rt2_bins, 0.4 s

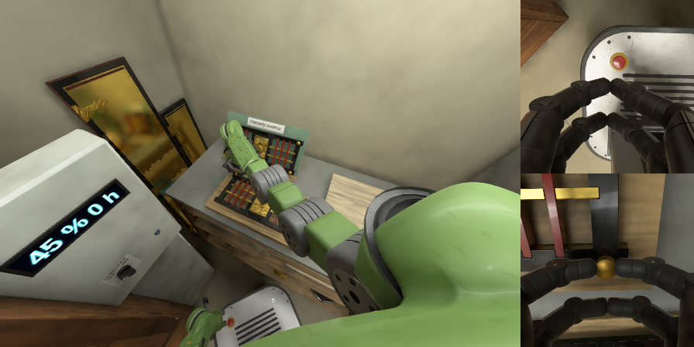R 677 -143 814, 0 0 -100, 75 66 0, 12, tips 19 -15 130, 18 13 131, -18 6 127, -18 -7 127. L 159 157 492, 0 0 -100, 0 -100 0, 0, tips 18 9 146, 18 -4 146, -18 -6 146, -18 7 146. Base. Head -22 50. Camera 104 -29 1497, 59 -24 -77, -38 -92 0

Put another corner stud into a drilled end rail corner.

0 127 129 127 128 128 128 255 128 128 128 128 128 128 128 128 128 128 128 128 128 128 128 128 128 128 255 128 128 128 128 128 128 128 128 128 128 128 128 128 128 128 128 128
